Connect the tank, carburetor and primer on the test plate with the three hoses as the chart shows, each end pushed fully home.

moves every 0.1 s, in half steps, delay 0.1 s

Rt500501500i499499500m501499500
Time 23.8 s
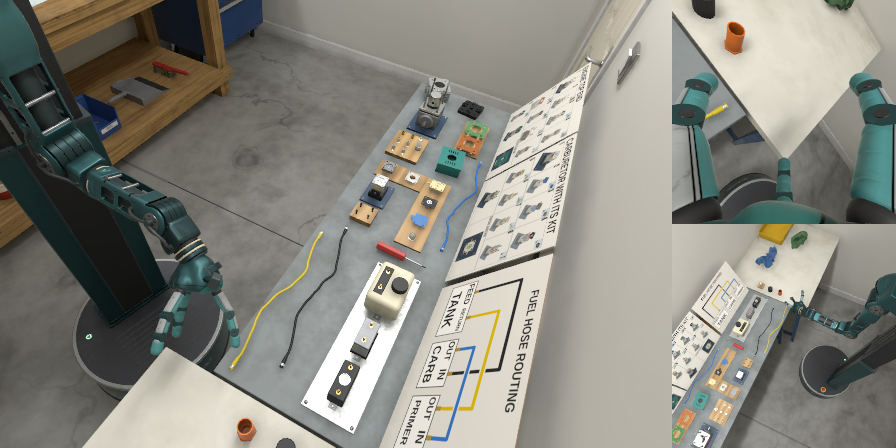C550 R446693334496558419400492499148t500416653i573542653m427542653e374649414

Rt500504500i494497501m506497501
Rt500523506i481489505m519489505
Rt500528507i481489505m519489505
Rt500528505i481489503m519489503
Rt500532500i481489501m519489501
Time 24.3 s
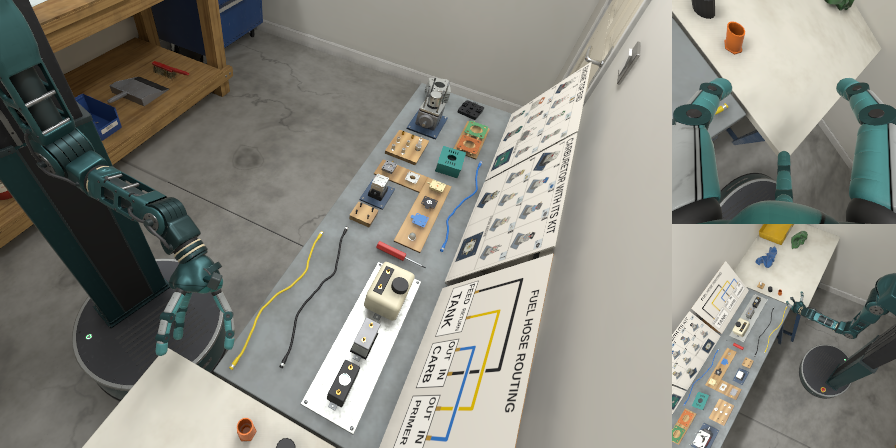C550 R446693334496558419400492499117t500434658i559534656m441534656e374649414

Rt500535495i481489500m519489500
Rt500535491i481489499m519489499
Rt500533486i481489497m519489497
Rt500530482i485491496m515491496
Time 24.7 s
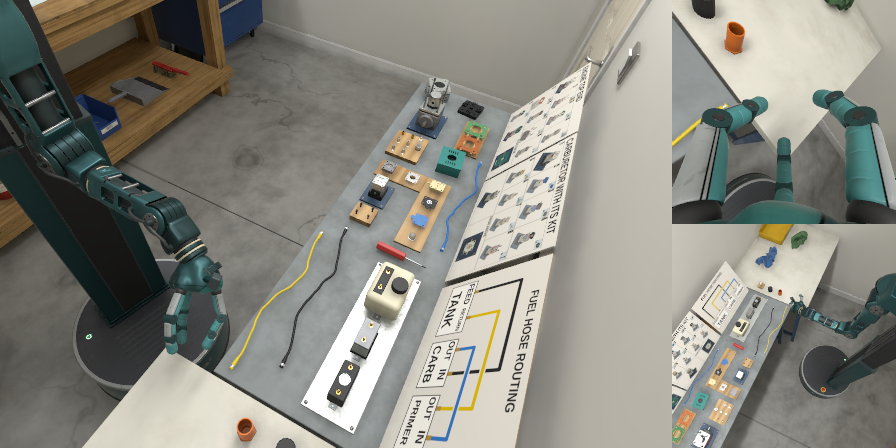C550 R446693334496558419400492499056t500476655i537521657m463521657e374649414

Rt500527479i489494496m511494496
Rt500523480
Rt500518483
Rt500515485
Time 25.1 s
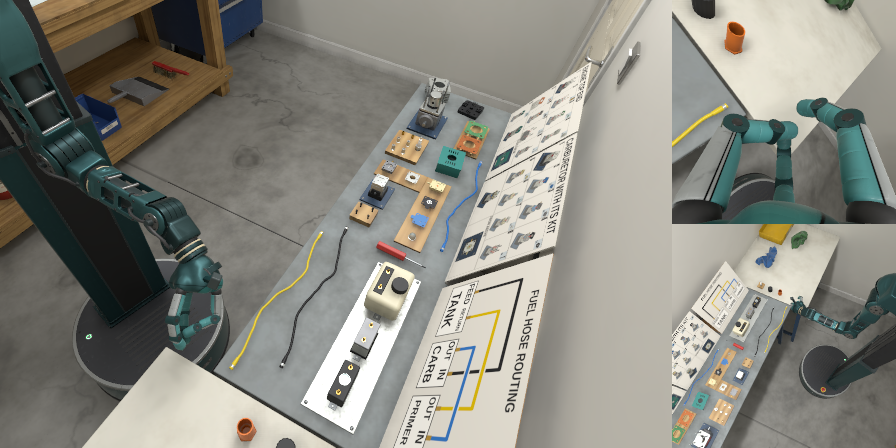C550 R446693334496558419400492499023t500511631i521512653m479512653e374649414

R496500499502502500500t500512482
R492498500505506503500t500508488
R480496497513512505500t500503493
R468492497521518507500t500500496
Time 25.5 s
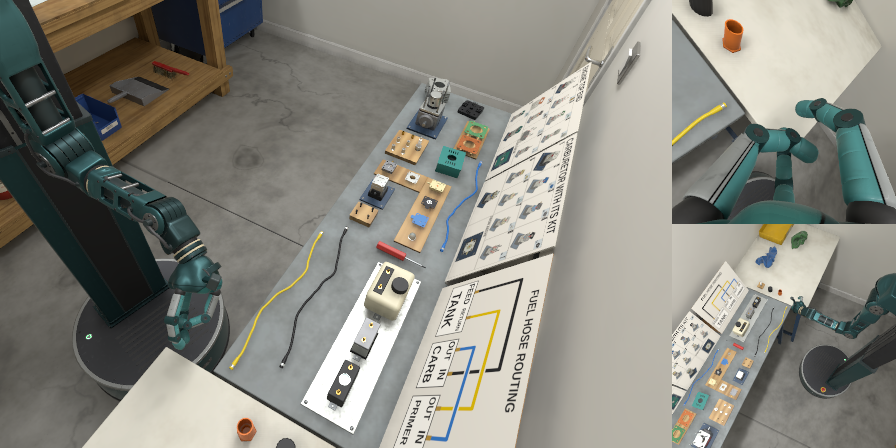C550 R445693334494559420400491500034t500528611i521512653m479512653e374649414

R452490493531526509500t500499497
R438488492540530511500t500500496
R426490491549532509500t500500495
R416490491554530504500
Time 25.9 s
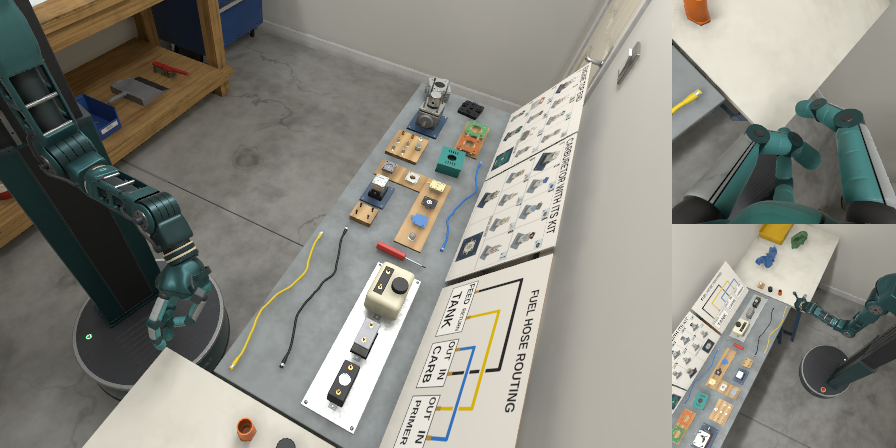C550 R435692333479573436402484514034t500528607i521512653m479512653e377649412

R410490489556526497500t500500498
R406490488558520487500
R406492488556514478500
R404494490550510469500t500500501
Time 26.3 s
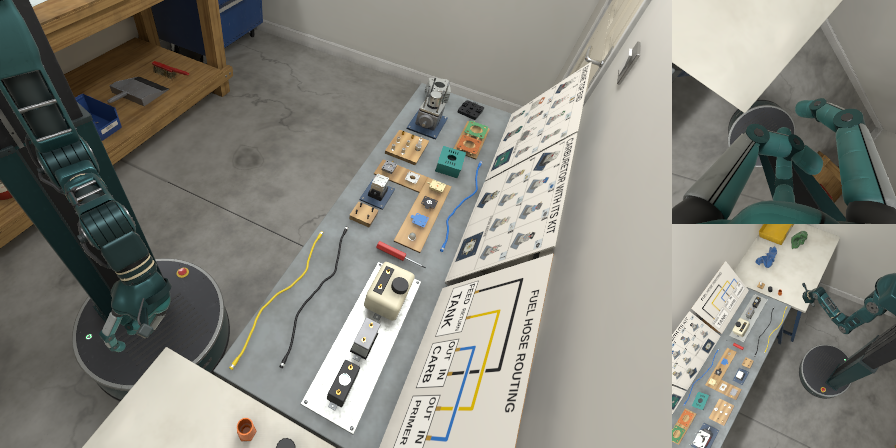C550 R417691333472592473405478523034t500529603i521512653m479512653e379649405

R402496489543506459500
R401496491534502450500t500501502
R405498494521500443500t500501502
R411500496508498440500
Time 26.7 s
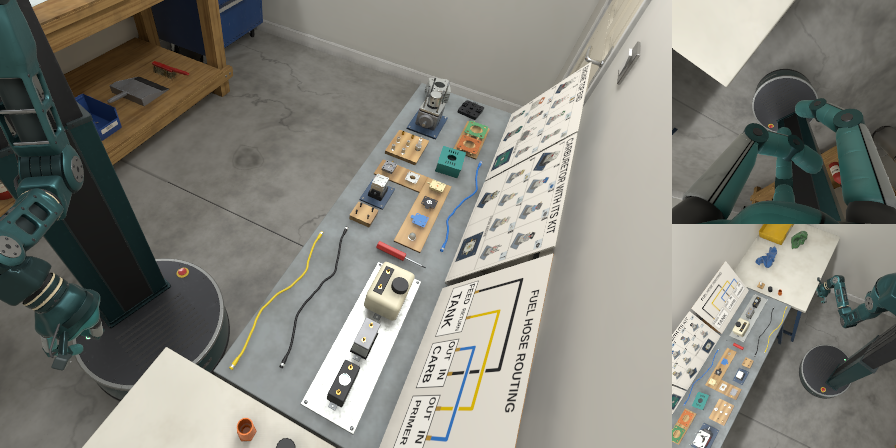C550 R398690332499600504403498522034t500529604i521512653m479512653e374648397

R419500495496496439500t500500501
R431500498485496443500
R443502499478498452500
R455502500478498462500
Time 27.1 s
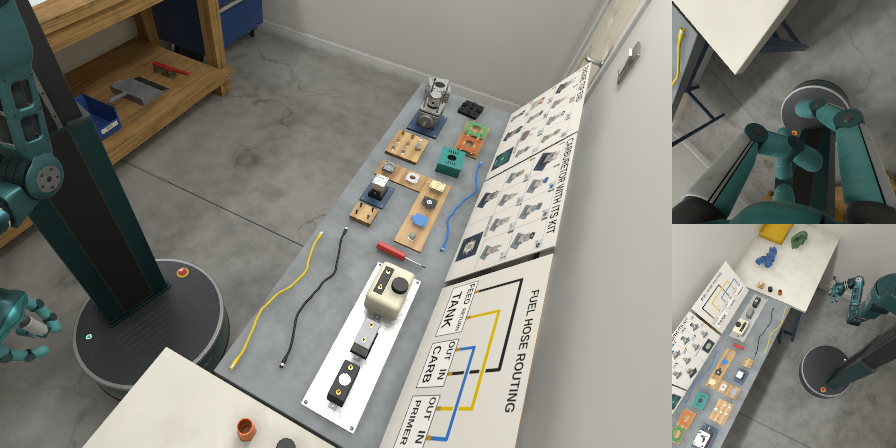C550 R383689331540591503410539519035t500530606i521512653m479512653e365647395

R467502499482498473500
R480500499487500485500
R490500500494500492500
R498500501497500497500
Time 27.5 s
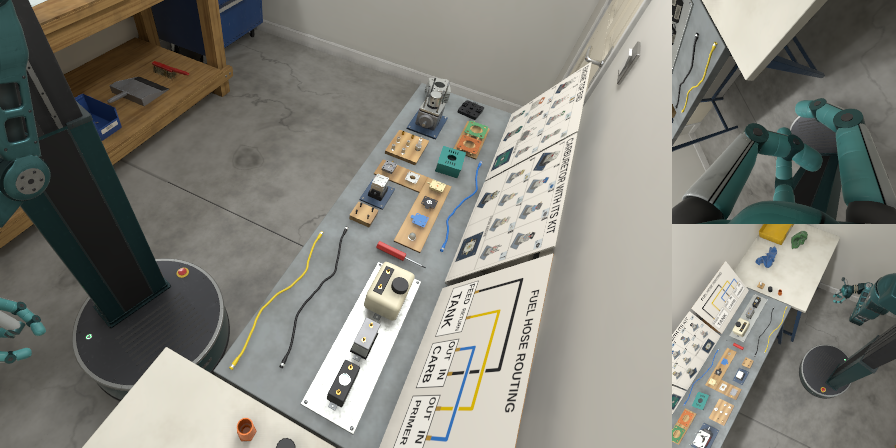C550 R376689330559580492421560512034t500529606i521512653m479512653e360646394

hold
hold
hold
B501500502
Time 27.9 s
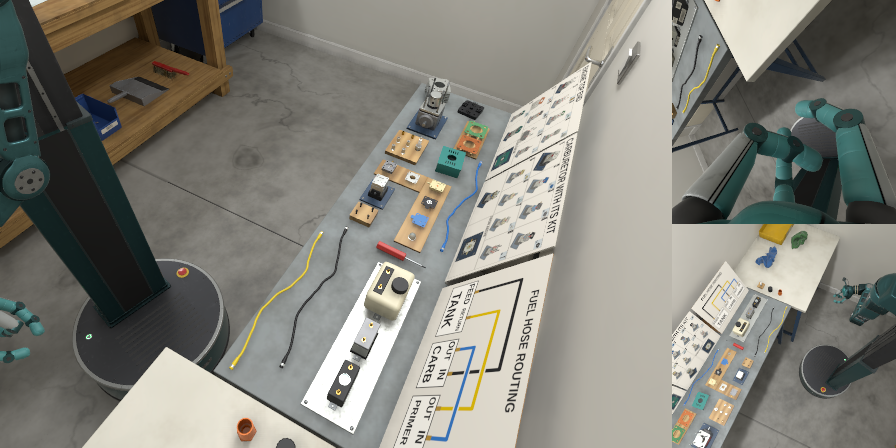C550 R375689330560579491421561511035t500529606i521512653m479512653e360646394

B503500508
B507500517
B510500527
B514500535
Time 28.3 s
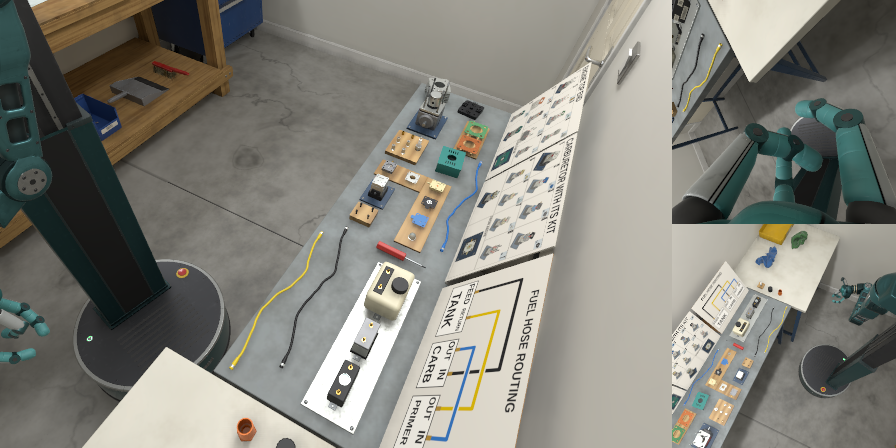C550 R379689330560579492421561509034t500529606i521512653m479512653e362646394

B517501543
R502500499 B521501551
B523501558
R504500501 B526501563
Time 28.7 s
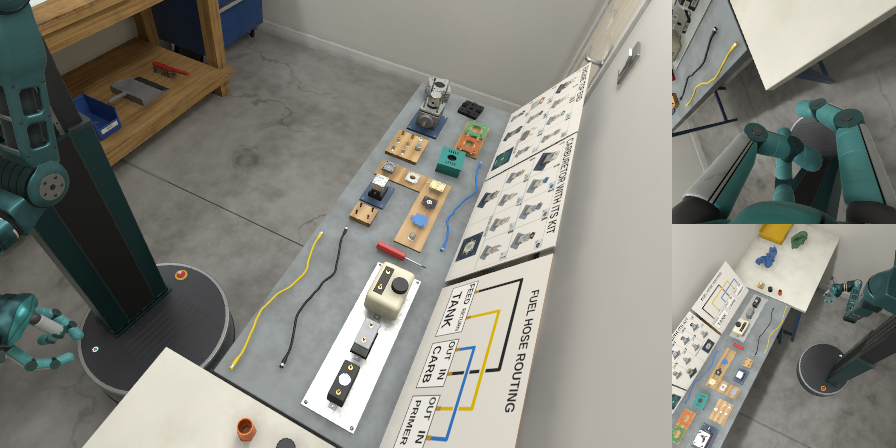C550 R398689329561579500421561499034t500529606i521512653m479512653e371646390

B528502570
B530502576
B531502579
B533503582
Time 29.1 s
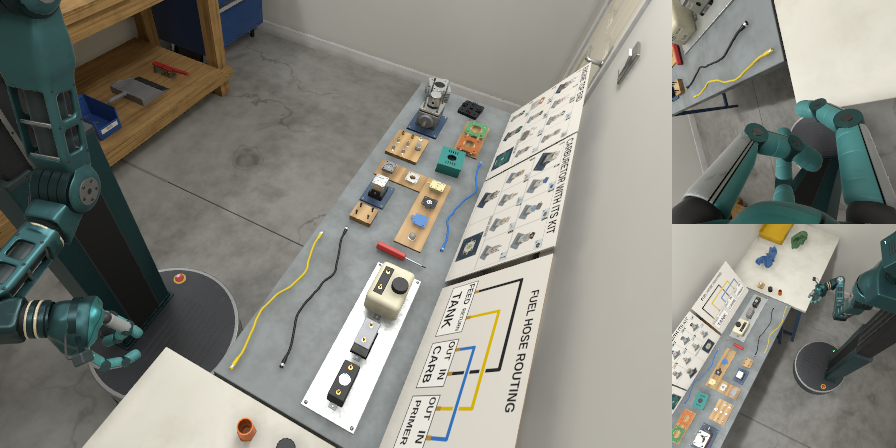C550 R426689332559579513422561483035t500529606i521512653m479512653e387646387

B534503586
B535503587
B535503586
B536503588
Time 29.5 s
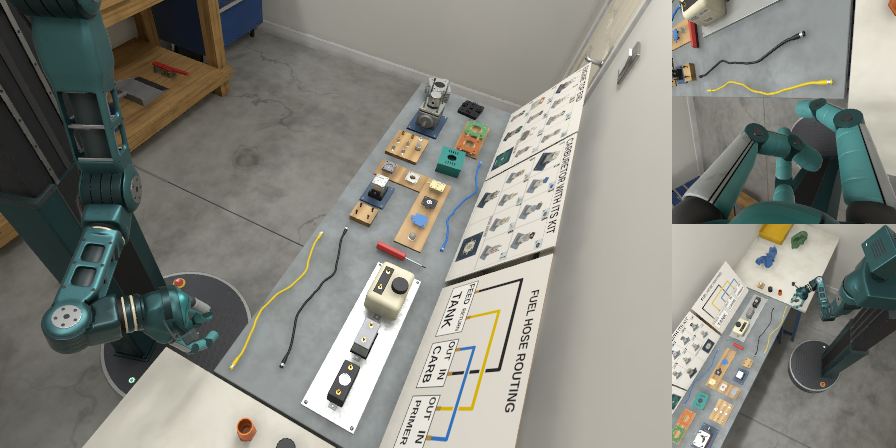C550 R459689343555579527429561464034t500529606i521512653m479512653e407646387

B535503586
B535503585
B533503582
B532503578
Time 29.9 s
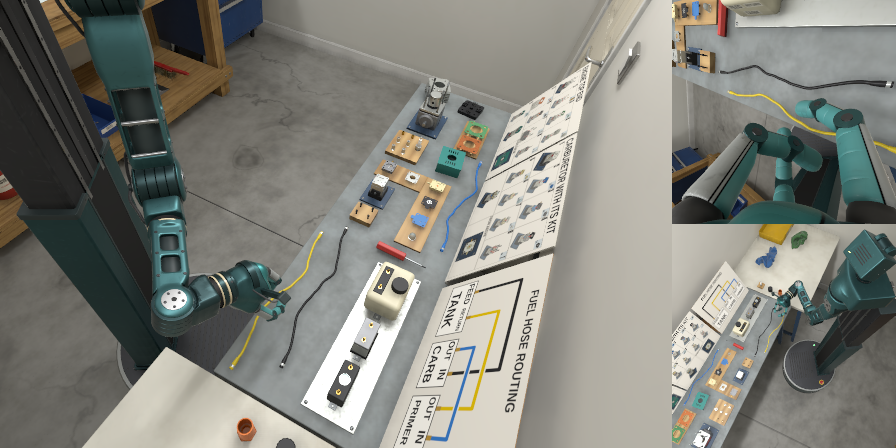C550 R489689362546580539440561448035t500529606i521512653m479512653e428646392

B530502573
B528502568
B525502563
B522502557
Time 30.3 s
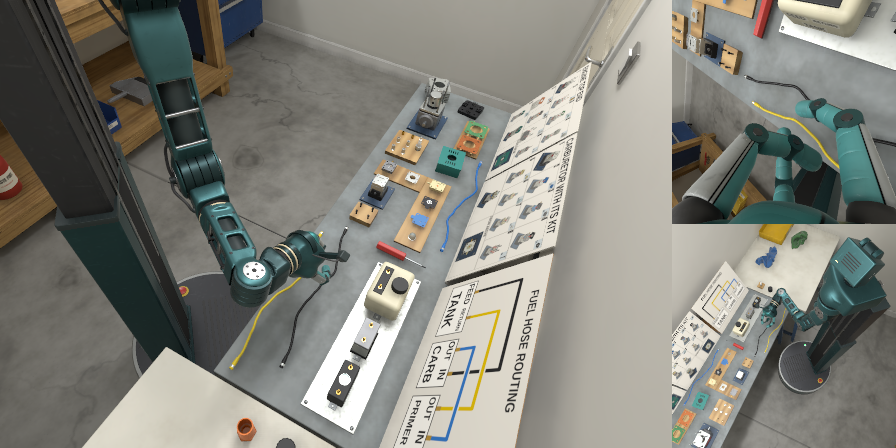C550 R509689383537580548452561437034t500529606i521512653m479512653e444646400

R498500500 B520502549
B517501542
R499500498 B514501533
B510501525
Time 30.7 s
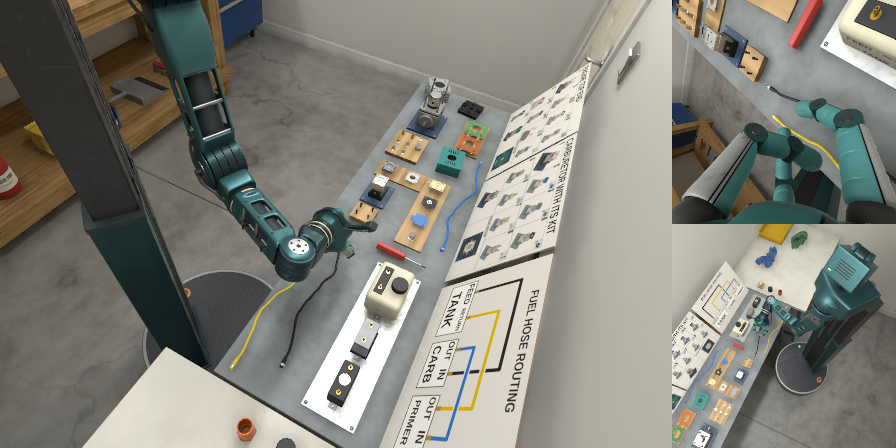C550 R520689399530580552461561431035t500529606i521512653m479512653e454646408

B507501518
R499498498
hold
hold
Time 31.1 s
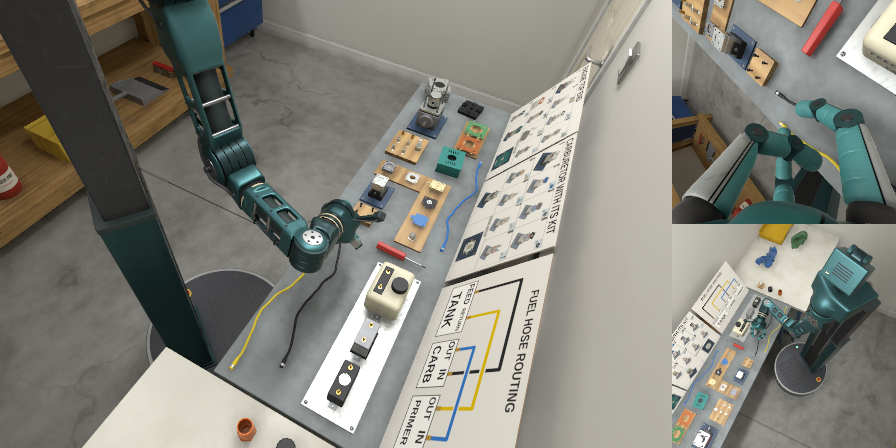C550 R523689404528580554464561429034t500529606i521512653m479512653e457646410

R498500500
hold
hold
R500508508500498500500 B500500500
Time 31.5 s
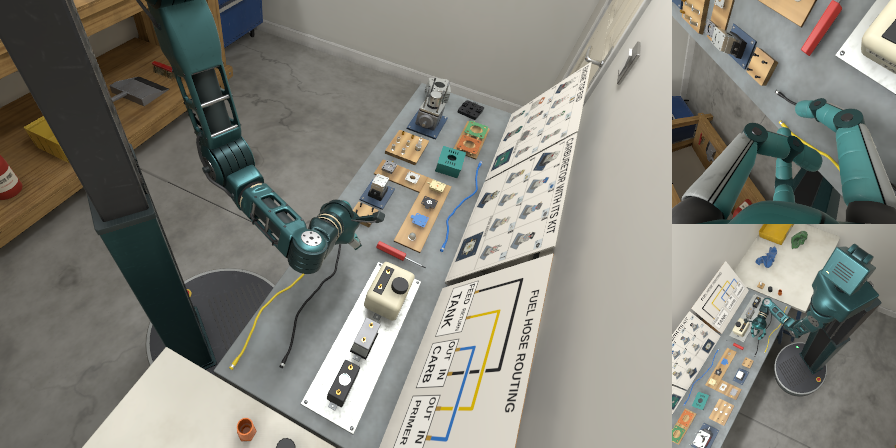C550 R523689404528579554464561429034t500529606i521512653m479512653e457646410

R500520516500496500500
R499538529502494500500
R499550539502492499500
R498558545502490499500
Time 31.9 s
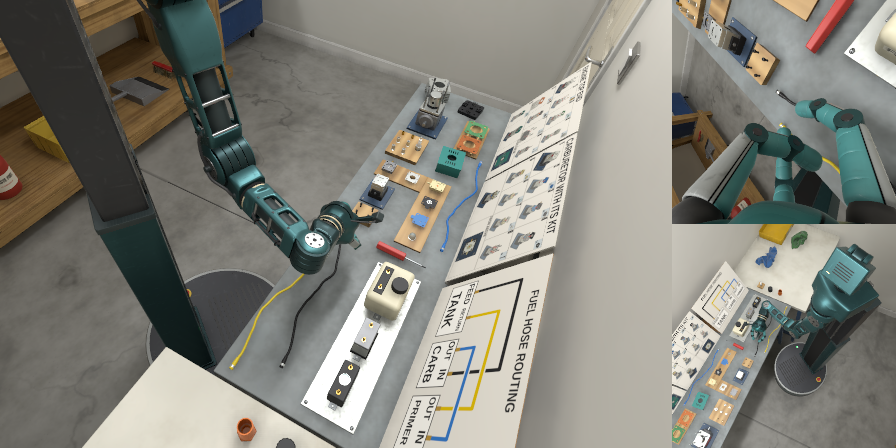C550 R523695408526579555466561429035t500529606i521512653m479512653e457646411

R498556545502490499500
R498544534502490500500
R499528522502494500500
R500514510
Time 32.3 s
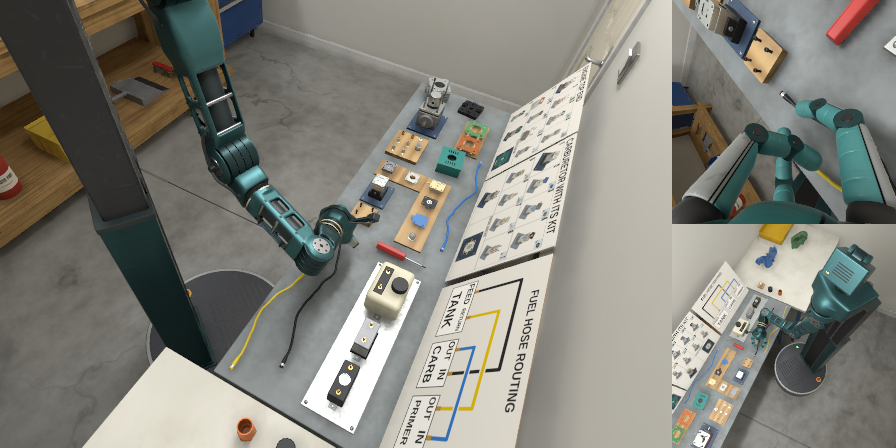C550 R522705416523578558471563428034t500529606i521512653m479512653e459646412

hold
hold
R500500500
hold
hold
